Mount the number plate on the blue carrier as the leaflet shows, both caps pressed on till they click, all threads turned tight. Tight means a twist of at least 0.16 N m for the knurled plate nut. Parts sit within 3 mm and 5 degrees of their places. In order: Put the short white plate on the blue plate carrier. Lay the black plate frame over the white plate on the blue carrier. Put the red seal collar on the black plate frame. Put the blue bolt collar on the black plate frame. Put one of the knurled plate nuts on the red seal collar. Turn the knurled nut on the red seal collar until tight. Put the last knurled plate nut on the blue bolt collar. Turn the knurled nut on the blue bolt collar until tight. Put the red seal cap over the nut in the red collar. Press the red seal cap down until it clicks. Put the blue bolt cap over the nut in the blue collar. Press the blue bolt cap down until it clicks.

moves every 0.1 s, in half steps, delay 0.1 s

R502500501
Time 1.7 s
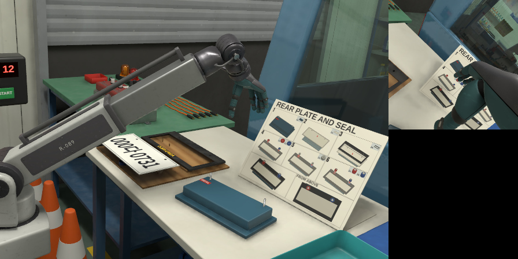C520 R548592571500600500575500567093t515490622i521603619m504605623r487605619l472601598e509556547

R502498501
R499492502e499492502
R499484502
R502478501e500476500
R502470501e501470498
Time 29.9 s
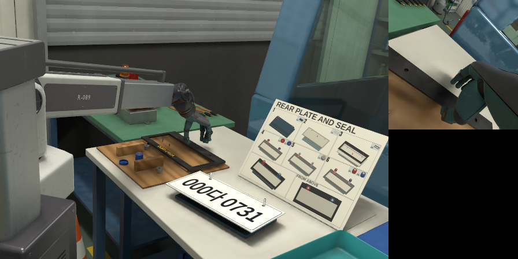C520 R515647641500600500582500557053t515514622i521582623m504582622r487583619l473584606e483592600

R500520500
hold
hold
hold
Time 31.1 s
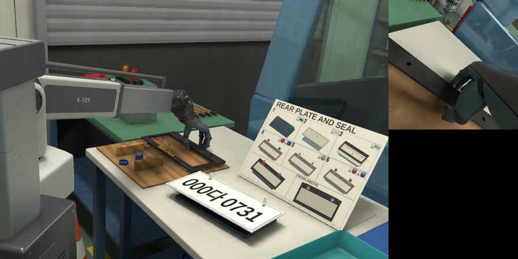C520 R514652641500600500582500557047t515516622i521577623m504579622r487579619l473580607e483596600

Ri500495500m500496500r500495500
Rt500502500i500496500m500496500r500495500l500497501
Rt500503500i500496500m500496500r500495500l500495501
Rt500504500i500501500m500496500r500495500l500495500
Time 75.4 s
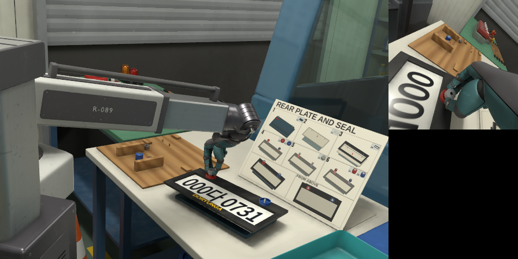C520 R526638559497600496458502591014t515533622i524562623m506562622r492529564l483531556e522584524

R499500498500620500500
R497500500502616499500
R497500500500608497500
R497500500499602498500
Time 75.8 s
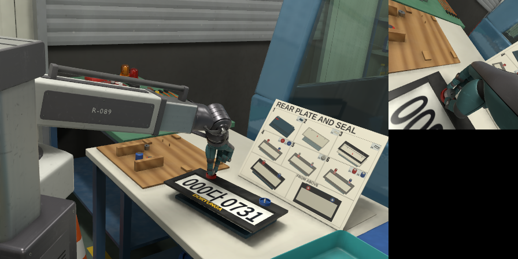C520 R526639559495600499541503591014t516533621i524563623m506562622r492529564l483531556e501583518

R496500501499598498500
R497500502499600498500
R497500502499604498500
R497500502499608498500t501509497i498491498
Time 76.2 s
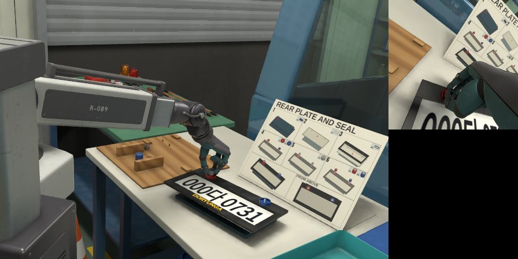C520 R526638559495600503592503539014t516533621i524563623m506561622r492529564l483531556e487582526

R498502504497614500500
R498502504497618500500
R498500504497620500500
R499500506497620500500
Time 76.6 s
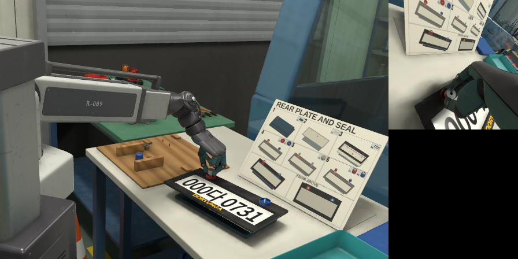C520 R526638559498600505595503470014t515532621i524562623m506561622r492529564l483531556e484583545

R499502506497622502500
R501502504497620502500
R500502503498620501500
R501500502498612501500
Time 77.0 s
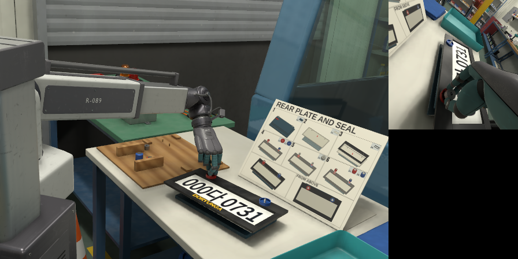C520 R526638559503600504528503404014t515532622i524561623m506561622r492529564l483531556e498584564

R501500502498572504500t503511497m500495498
R501500502498528504500
hold
R500500503500502500500
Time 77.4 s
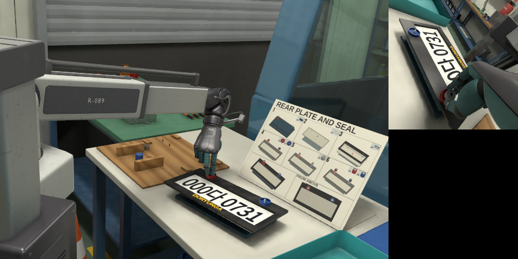C520 R526638559504600501475502403014t515531622i523561623m506560622r492529564l483531556e511584568

hold
hold
R501502502500498500500t502509498i499495499m500496499
R501502502500496500500t501503499i500498499m500499499r500500499
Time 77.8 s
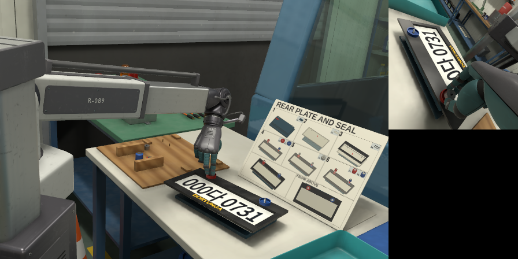C520 R526638559504600501474502404014t515531622i523561623m506561622r492529564l483531556e512584568

R500500500500492500500t500499500i500501500m500500499r500500499l499500500
R501500502500484500500m500501500r499500500l499500500
R501502502500452500500t500499500r499500500l501500500
R501502504500418500500t500499500i500501500m500501500r501500500l501500500
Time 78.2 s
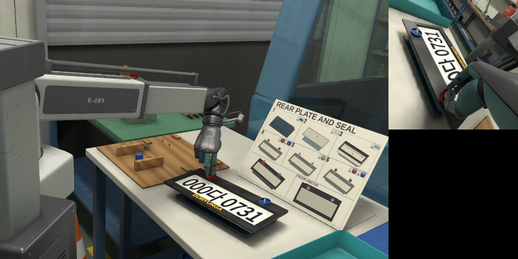C520 R526638559504600502480502402017t515530622i524563623m506562622r492529564l482531556e510584568

R500500503500396500500t500497500i500503500m500503500r501500500
R498500501500386500500t500494500i500507500m500507500r500500503l500500502
R498500501499384498500t500495500i500508500m500508500l500500508
R498500501499382498500i500504500m500505500r499501509l499500511
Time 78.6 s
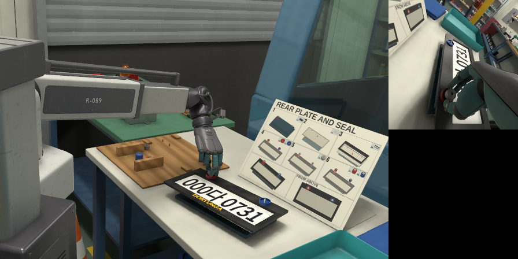C520 R526639559501600504548503412024t515527622i524566623m506566622r493529565l483531556e494584561

R497500500500382500500m500501500r499501506l500500506
R499500498502382499500l500500505
R499500498503382498500r500501503l500500504
R499500498503384498500t500501500r500501503
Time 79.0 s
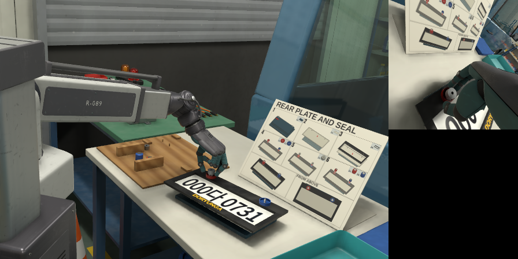C520 R526639559498600502598503480032t515524622i524571623m506571622r492530573l482531565e483583542

R500498497502392499500r500501503l500501502
R503498498502404499500r499501503l500501502
R504500499503406498500l500501502
R504500499504404499500l500501502
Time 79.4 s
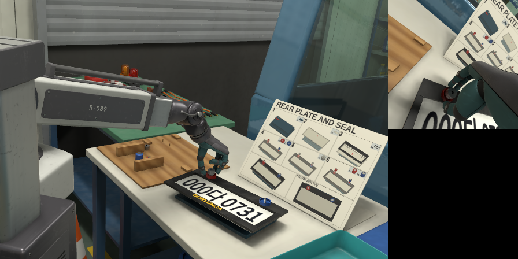C520 R525639559498600499583502555031t515525622i524571623m506570622r492531577l482531568e488583524

R506500501503402500500
R504500502501394502500
R502500503501386502500
R502498503502382503500
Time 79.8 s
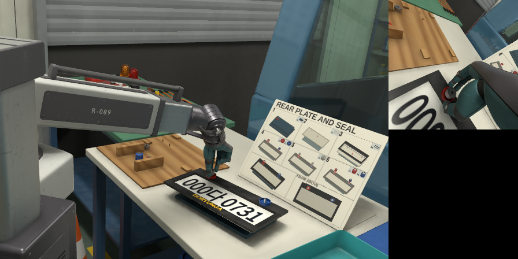C520 R526639558499600498525502597031t515525622i524571623m506570622r491531578l481532570e503583518

R505498503502382503500
R505500503502382503500
R502500503501382502500
R501500504500382503500
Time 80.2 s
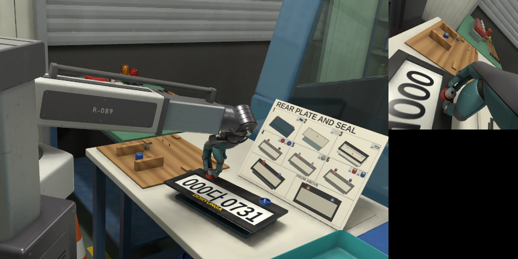C520 R527639558501600499443501582031t515525622i524571623m506570622r491531579l481532570e524584525

R501500504500382503500
R499500506500382503500
R497500505498392501500
R498498504497434502500
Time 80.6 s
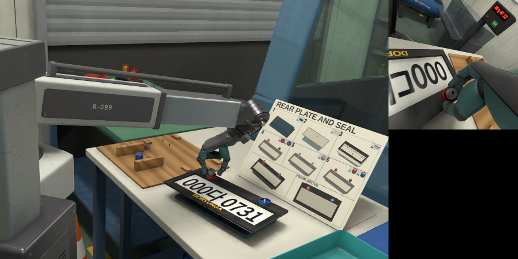C520 R527639559501600501401501511031t515525622i524571623m506570622r491531579l481532570e535585544

hold
hold
hold
R498500501500500500500
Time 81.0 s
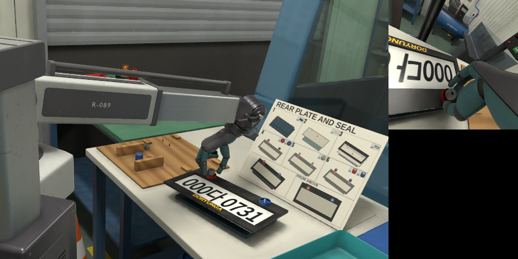C520 R527639559500600500402500482031t515525622i524571623m506570622r491531579l481532570e534585552

Rt500502500i500499500m500499500
Rt500505500i500496500m500496500
Rt500505500
Rt500505500i500496500m500496500
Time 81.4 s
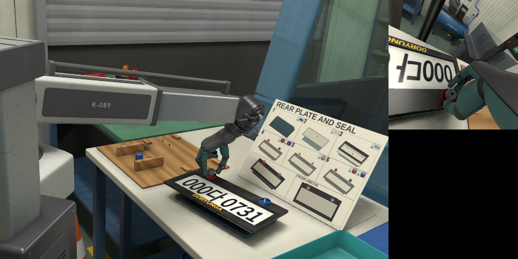C520 R526639559500600500402500482025t515528622i524568623m506568622r491531579l481532570e534585552

Rt500504500i500496500m500496500
Rt500502500i500496500m500496500
R501500502500502500500t500499500i500496500m500496501
R501500502500508500500i500496499m500496500
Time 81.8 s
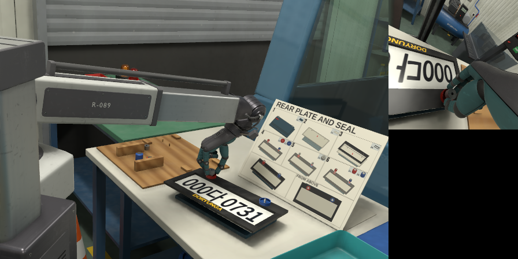C520 R526639559500600500402500482018t515531622i524564623m506564623r491531579l481532570e534585552

R500500500500520500500t500505499i500499500m500499500r500500499
R503500500500552500500t501511497i499496499m500496498r500499497l501500498
R503500500500586500500t502516495i498494499m500494497r501499496l502499496
R502500499500606500500t502514495i498492498m500491496r501499496
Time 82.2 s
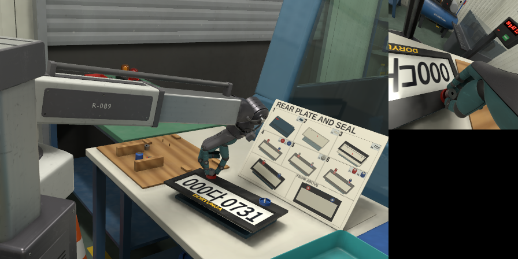C520 R527639559500600500400500509016t515533622i524563623m506564624r491531577l482532569e535585548

R500500497500614500500r500499496l502500496
R499500498500618500500r500499496l501499496
R499500498500618500500t502512496m499490496r500499496l501499496
R497500500502618499500r500499496l501499496
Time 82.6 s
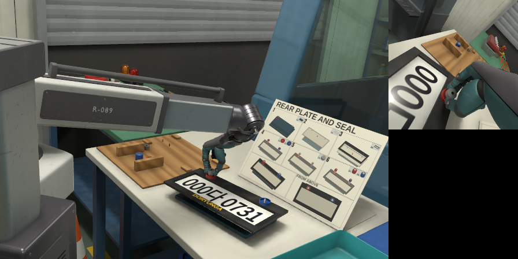C520 R526639559500600499439500579015t514534622i523563623m506565623r492530573l483531563e528585528

R497500500500620497500r500499496l501500497
R497500500499618498500r500499496l500500497
R497500500499616498500r500499496
R497500500500608497500i499492498r500500496l500501498
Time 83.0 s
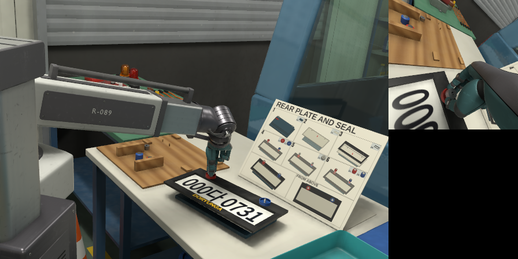C520 R526639559499600499521501598015t514534622i523563623m505564623r492529568l483530559e507584518

R496500501500598497500
R497500502500594497500
R497500502499594498500r500500497
R497500502499596498500
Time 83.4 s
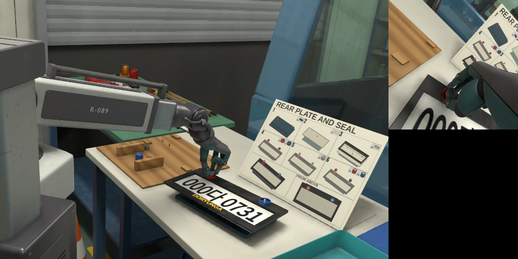C520 R525639559499600500580501559015t514534622i524563623m505565623r492529566l483531557e489583522

R498500504497604500500
R498500504497614500500
R498500504497618500500
R500500503497618500500
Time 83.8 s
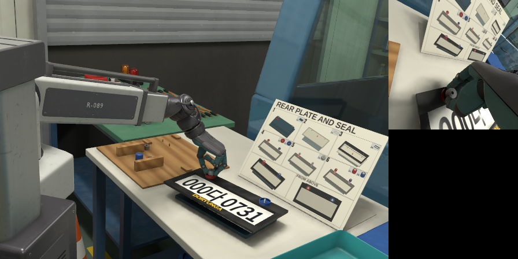C520 R525639559499600501599501486014t514535621i524563623m505565623r492529564l483531557e482583538

R501500504497618500500
R501500504496618501500
R501500504497616502500
R502500503498618501500
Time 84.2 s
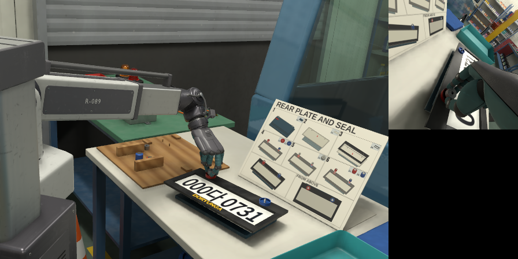C520 R526639560500600501554501416014t514534622i524563623m505564623r492529564l483531557e491584559

R501500502498618501500
R502500499497606502500
R500498500498566504500
R500498500
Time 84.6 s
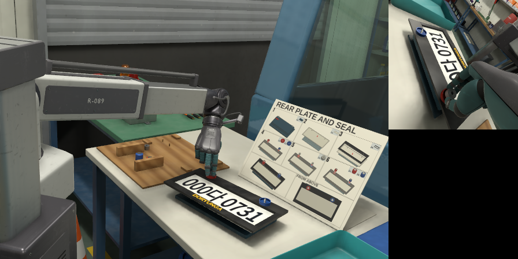C520 R526639559501600500478500402014t514533622i524562623m505563623r492529564l483531557e510585569

Rt503510497i498494499m501493497
R498498501500500500500t503508497m501494497
Rt503510496m500493497
Rt502508497i499495499m500494498
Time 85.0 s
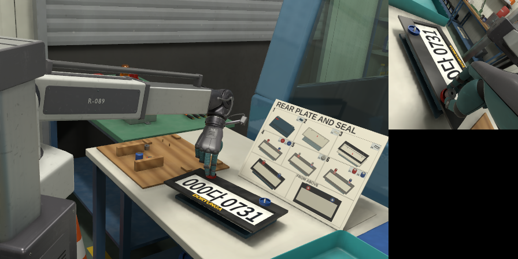C520 R526639559500600500474500404015t515533622i524562623m506563623r492529564l483531557e514585569

R498500501t502511497i499494499
Rt501509497i499495499m500495498
Rt501506498i499497499m500496498
R498500501500498500500t500502500i500499500m500499500r500500499
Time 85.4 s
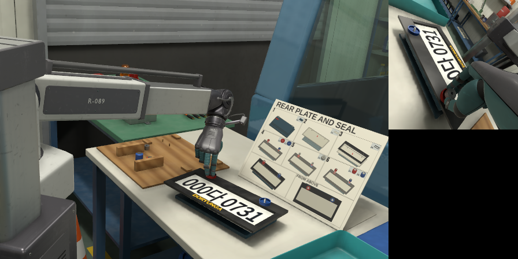C520 R526639559500600500474500403015t515532622i524562623m506563623r492529564l483531557e514585569

R498500501500496500500t500500499i500501500m500501500r500500499
R498500501500492500500t500499500r499500500
R500500503500480500500i500501500m500501500r499500500
R500500503500448500500t500499500i500501500m500502500r500500499
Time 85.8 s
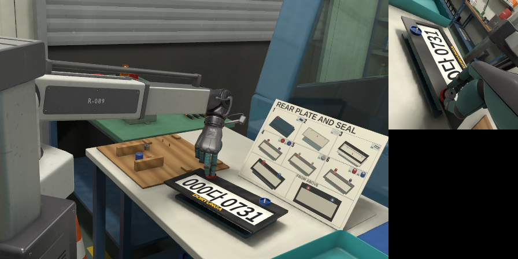C520 R526639559500600500479500402018t515531622i524563623m506564623r492529565l483531557e513585569

R498500504500416500500t500497500i499504500m500504500r500500499
R497500502500396500500t500494500i499508500m500507500r500500503l500500502
R498500501502386499500i499508499m500505500l500499506
R499500498502382499500i500505499m500502500r499502509l500500509
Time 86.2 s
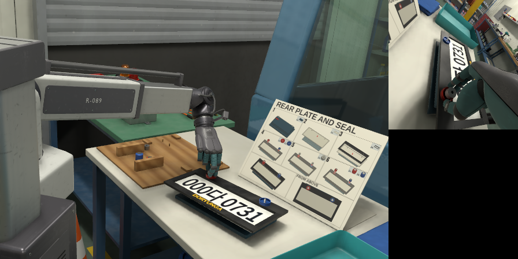C520 R526639560499600500540500408029t515526622i523570623m506570623r492528567l483531558e499585566

R496500498500382497500i501500500l500500508
R498498497500382497500r500501505l500502507
R498498497502382499500i500498500r500501503l500501505
R500500497502382499500r500501503l500501502
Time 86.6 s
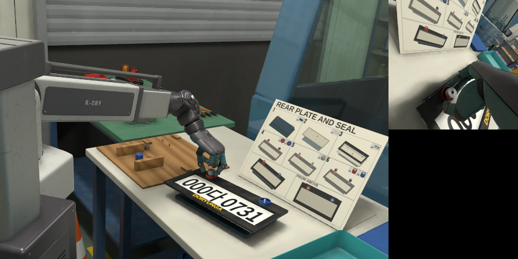C520 R525639559499600499596501470032t515525622i524572623m506571623r492530576l482531567e484584548

R500500497503384498500i500499500l500501502
R502498496504394499500l500501502
R505498496504402499500
R506498498502406499500
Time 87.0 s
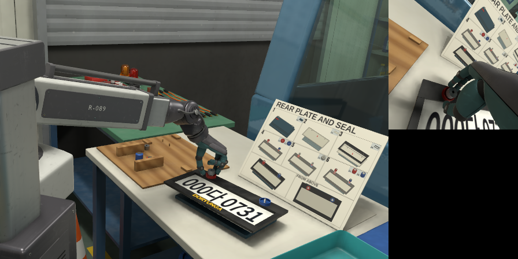C520 R525639559499600499587501549031t515525622i524571623m506571623r491531578l482532570e484583528

R504498499502406499500l500500501
R504500499503404500500
R506500501504396502500
R507500502501386502500
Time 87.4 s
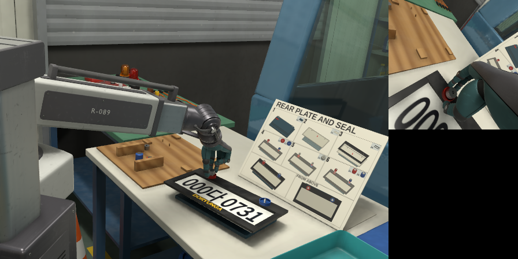C520 R525639558500600499535501594031t515525622i524571623m506571623r491531579l482532570e497583518

R507498502501382502500
R505500503501382502500
R504500505501382502500
R504500505500382503500
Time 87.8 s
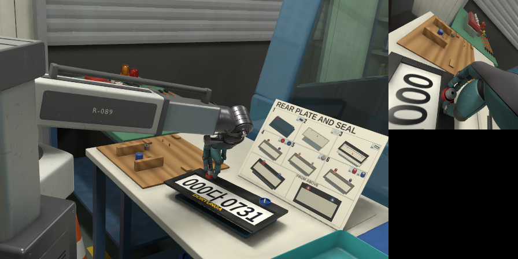C520 R526639558502600500452501588031t515525622i524571623m506571623r491531579l482532570e519584521

R502500503500382503500
R502500503500382503500
R501500504497382502500
R498500504497394502500
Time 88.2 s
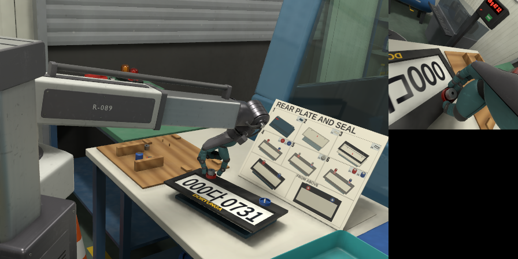C520 R527639559501600501402501521031t515525622i524571623m506571623r491531579l482532570e534585539

R498498504498434501500
hold
hold
Ri500499500
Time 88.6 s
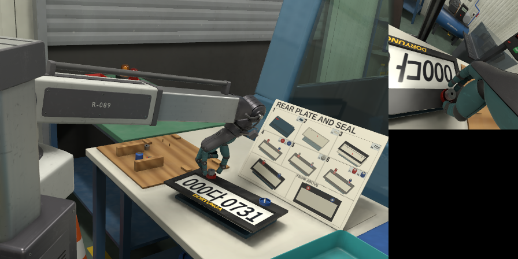C520 R526639559500600501402500482031t515525622i524571623m506571623r491531579l482532570e534585552

Rt500504500i500495500m500496500
Rt500505500i500494500m500495500
Rt500505500i500494500m500495500
Rt500504500i500494499m500495500
Rt500504500i500494499m500495500
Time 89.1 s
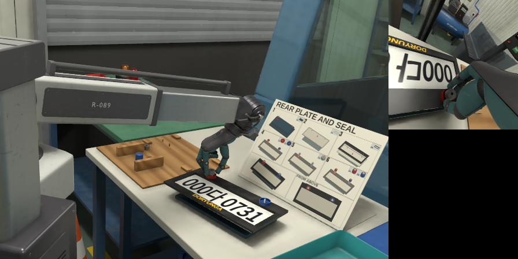C520 R526639559500600500402500482021t515529622i524565623m506566623r491531579l482532570e534585552

R498500501500502500500t500504500i499499500m500495500
R500500503500506500500t500501500i499500500m500499500
R501500502500518500500t501506498i499497500m500498499r500500498l501500499
R503500500500550500500t501511496i499494499m500496498r500499496l501499496
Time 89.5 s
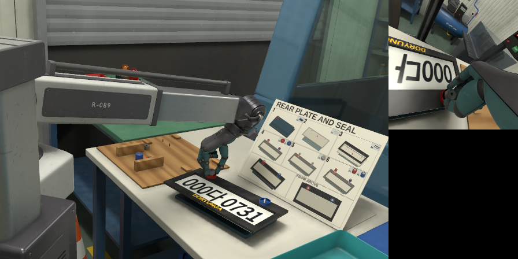C520 R526639559500600500401500484017t515531623i524564623m506562623r491531579l482532570e534585552

R504500499500582500500m500495497l502499496
R502500499500604500500t502510496i499493498m500493497r500499496l502499496
R500500497500614500500t502511496i499492498r500499496l501499496
R500500497500618500500t503512496m500492497r500499496l501499496
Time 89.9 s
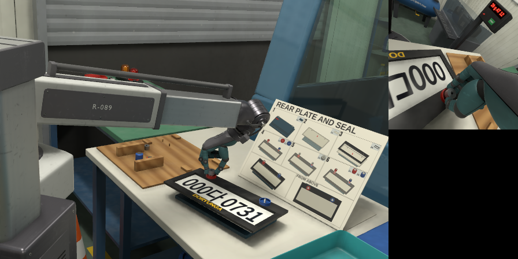C520 R527639559500600500406500535015t514533621i524563623m506563623r492530575l483531566e534585539

R499500498500618500500r500499496l501499496
R498500497500618500500r500499496l501500497
R496500498502618499500r500499496l500500497
R496500498500618497500r500499496
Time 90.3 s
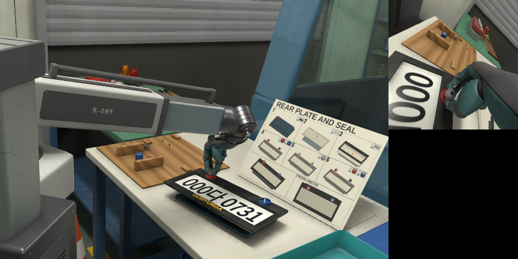C520 R526639559499600499466501594015t514533621i524563623m506563623r492529570l484530561e519584521

R496500498499616498500r500499496l500501498
R494500499499608498500
R494500499500600497500i498491498r500500497l500501499
R494500502500596497500
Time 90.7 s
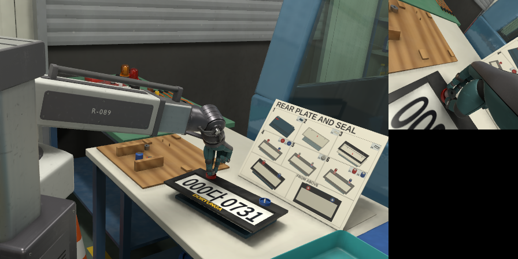C520 R526639559499600499546501589015t514534621i524564623m507563623r492528566l483531557e497583518

R494500502499594498500
R495500504497594500500t503511496i498490498r500501498
R495502504497604500500
R497502505497614500500
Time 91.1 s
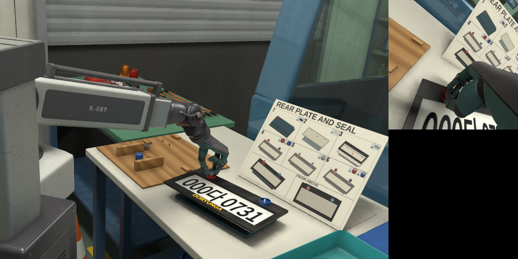C520 R526639559499600500588500547015t515534621i524564623m506563623r492528565l483531557e485583528

R497502505499618498500
R498502507497618500500
R499502506497618500500
R499500506498618501500
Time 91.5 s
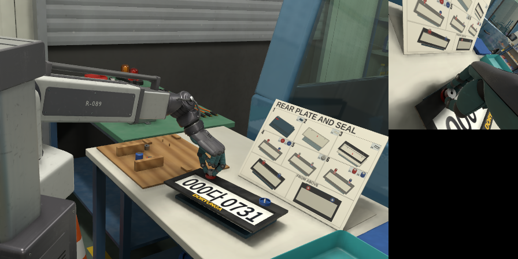C520 R526639559500600501590500457015t515533621i524563623m507563623r492529564l483531556e484584548

R499500506498618501500
R501500504498618504500
R501500504498618504500
R501500502500612503500
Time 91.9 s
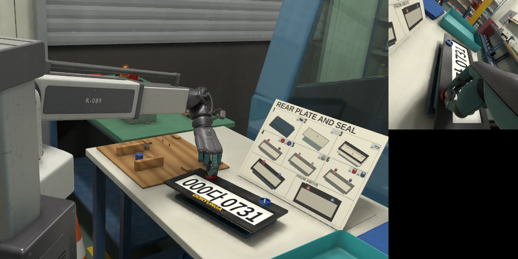C520 R526639559501600501527501404015t515533622i524563623m506562622r492529564l483531556e499585566

R501500502498572501500
hold
Rt504514495i499493498r500500498
hold
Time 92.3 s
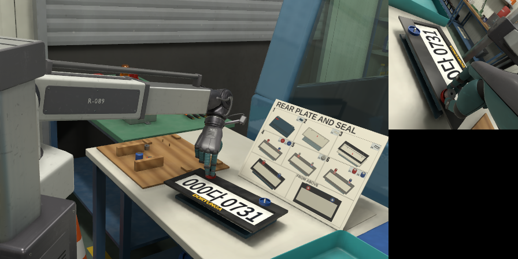C520 R526639559501600500474500403015t515532622i524562623m506562622r492529564l483531556e513585569

Rt503510497i499495499m499495498r500500499
Rt501503499i499498499m500498499
R500500500500498500500t499500500i500499500m500501500r500500501
R500500500500492500500t499499500i500501500
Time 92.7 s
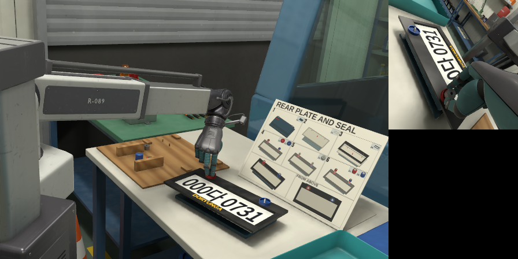C520 R526639559500600500474500403015t515532622i524563623m506562622r492529564l483531556e513585569

R500500503500482500500t500499500m500501500
R498500504500452500500i500501500m500501500
R498500504500418500500t500497500i500503500m500503500r500500499
R498500504500396500500t500494500i500507500m500508500r500500503l500500503
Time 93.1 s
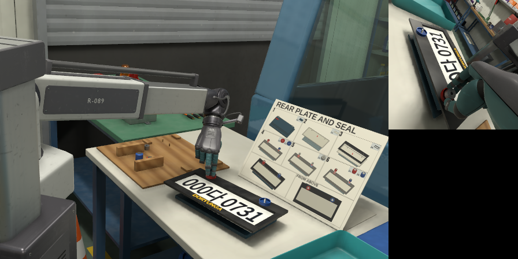C520 R526639560500600500492500400019t515530622i524565623m506563622r492529565l483531557e509585569

R497500502500386500500i499508499m500509500r499501505l500500504
R497500500502382499500i500504499m500508500r499501505l500500509
R498500497502382499500i500500499m500501500l500499507
R498500497500382497500i500498500r500501503l500501507
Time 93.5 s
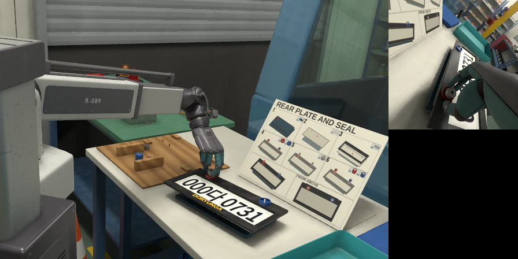C520 R525639560499600500566501425033t515525622i523573623m506573622r492529570l483531561e490584559

R498500497500382497500m500497500r500501503l500501505
R498500497502382499500r500501503l500502504
R500500497503384500500r499501503
R502498496504394499500l500501502
